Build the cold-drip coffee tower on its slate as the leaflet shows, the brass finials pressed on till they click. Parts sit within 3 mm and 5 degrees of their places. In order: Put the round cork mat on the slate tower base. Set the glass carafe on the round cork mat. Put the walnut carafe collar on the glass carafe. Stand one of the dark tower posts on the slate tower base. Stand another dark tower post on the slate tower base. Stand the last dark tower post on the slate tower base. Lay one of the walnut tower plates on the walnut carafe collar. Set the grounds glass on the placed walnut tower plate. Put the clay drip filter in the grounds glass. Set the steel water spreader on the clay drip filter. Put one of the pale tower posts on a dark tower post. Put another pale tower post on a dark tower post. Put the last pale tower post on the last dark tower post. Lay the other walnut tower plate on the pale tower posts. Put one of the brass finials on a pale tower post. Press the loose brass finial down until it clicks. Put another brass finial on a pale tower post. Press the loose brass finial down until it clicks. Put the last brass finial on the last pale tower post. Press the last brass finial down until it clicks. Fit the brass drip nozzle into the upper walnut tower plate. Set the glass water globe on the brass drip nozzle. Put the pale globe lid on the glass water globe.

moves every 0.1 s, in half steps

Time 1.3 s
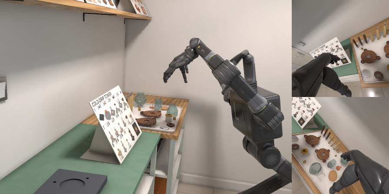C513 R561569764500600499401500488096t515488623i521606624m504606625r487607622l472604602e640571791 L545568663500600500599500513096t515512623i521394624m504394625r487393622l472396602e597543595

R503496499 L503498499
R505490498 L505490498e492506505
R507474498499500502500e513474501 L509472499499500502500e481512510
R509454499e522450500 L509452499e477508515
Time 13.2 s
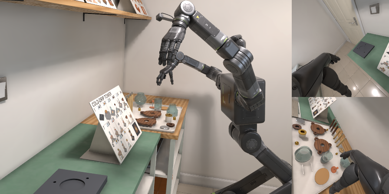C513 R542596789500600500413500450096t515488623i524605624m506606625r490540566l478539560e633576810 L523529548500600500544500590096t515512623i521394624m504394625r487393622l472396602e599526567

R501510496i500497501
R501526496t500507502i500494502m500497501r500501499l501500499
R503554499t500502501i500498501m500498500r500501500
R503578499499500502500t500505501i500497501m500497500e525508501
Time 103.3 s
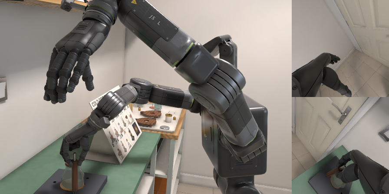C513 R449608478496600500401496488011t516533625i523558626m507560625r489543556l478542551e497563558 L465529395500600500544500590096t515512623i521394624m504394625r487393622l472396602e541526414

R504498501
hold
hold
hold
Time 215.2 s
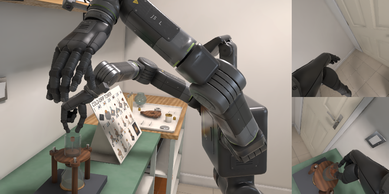C513 R443586495497600499403496475006t515532624i516562626m507544574r490540566l479539559e501544575 L467529396500600500543500590096t515512623i521394624m504394625r487393622l472396602e542526415

Rt500475502i502526502m498514534
Rt500465500i506535499m498538547
Rt501467497i505529497m500557538
Ri506518496m502543516
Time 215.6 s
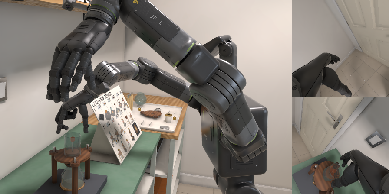C513 R443586495497600499403496474077t515497626i520598626m504579624r490540566l479539559e501544575 L467529396500600500543500590096t515512623i521394624m504394625r487393622l472396602e542526415

Rm502526501
Rt500497499m501511499
hold
Rt500504501i500498501m500499500
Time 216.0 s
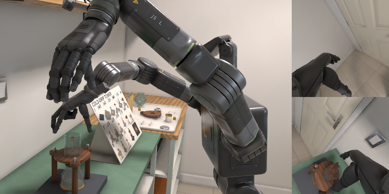C513 R443586495497600499403496474096t515488623i524605625m506606626r490540566l479539559e501544575 L467529396500600500543500590096t515512623i521394624m504394625r487393622l472396602e542526415

R501488503t500510501i500493501m500492500
R503476503t500515501i500488501m500489500
R507458509i500489500m500488500
R512442520t499504500i500496500m500495500
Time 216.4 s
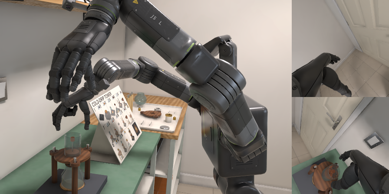C513 R443582495497600499403497474076t516503625i523593626m506595625r490540566l479539559e502542575 L466529396500600500543500590096t515512623i521394624m504394625r487393622l472396602e542526415

R523442545500502500500t499502500i500497500m500495500e515470538
R538458573t500504500i500500499m500499500e517472571
R551480595500502500500t500501500i500502500e520480598
R554498603i500501500e523490606
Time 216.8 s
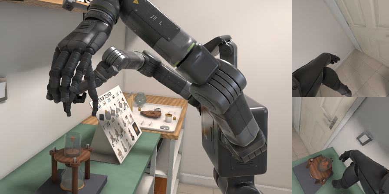C513 R450574508496600499403496475071t515506625i523592625m506591625r490540566l479539559e506537588 L467529396500600500543500590096t515512623i521394624m504394625r487393622l472396602e542526415

R554514603499502497500i500498500m500498500
R554524603
R553526600501502498500
R553528600501504498500e541518598
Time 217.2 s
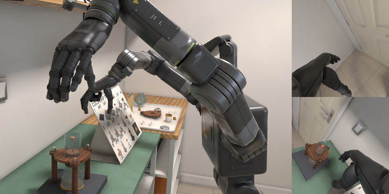C513 R460578528496600499403496477070t515505625i523590625m506589625r490540566l479539559e512539610 L467529396500600500543500590096t515512623i521394624m504394625r487393622l472396602e542526415

R553530600e547520594
R555530601501502498500
R553528600
R553530600501502498500
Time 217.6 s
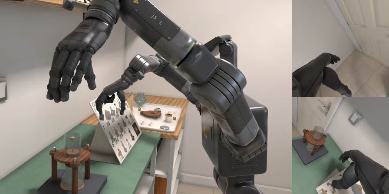C513 R471584549496600499402496479070t515504625i523590625m506589626r490540566l479539559e523545630 L467529396500600500543500590096t515512623i521394624m504394625r487393622l472396602e542526415

R551528599
R554528598501502498500
R554528598501502498500e588552573
R554530598501502498500e596558567
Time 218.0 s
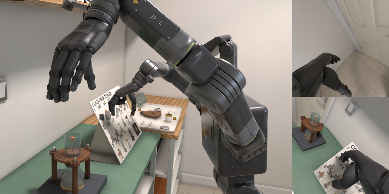C513 R482590569497600499402497480070t515504625i523590625m506589626r490540566l479539559e539555647 L466529396500600500543500590096t515512623i521394624m504394625r487393622l472396602e542526415

R552528598501502498500e602564559
R552530598e607572550
R552528598
R552528598501502498500
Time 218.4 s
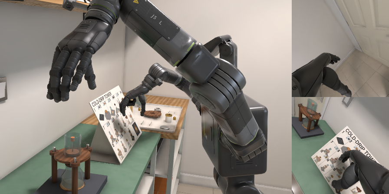C513 R492597589497600499402497481070t515504625i523590625m506589626r490540566l479539559e561570657 L467529396500600500543500590096t515512623i521394624m504394625r487393622l472396602e542526415

R552528598
R552528598500504500500
R552528598
R551528595e601574477
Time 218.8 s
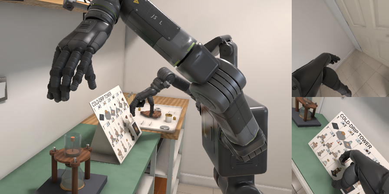C513 R503603610497600499401497483070t515504625i523590625m506589626r490540566l479539559e586587658 L467529396500600500543500590096t515512623i521394624m504394625r487393622l472396602e542526415

R550528597503502499500e589570470
R550530599e585564464
R550530597501502498500e575550463
R550528597e567542462
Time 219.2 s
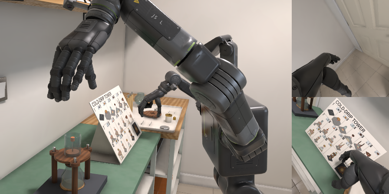C513 R513609630497600499401497484070t515504625i523590625m506589626r490540566l479539559e604600651 L467528396500600500543500590096t515512623i521394624m504394625r487393622l472396602e542526415

R552530598501502498500e555536463
R550528597e547528467
R550530599503504499500e539524470
R548530596e531516476
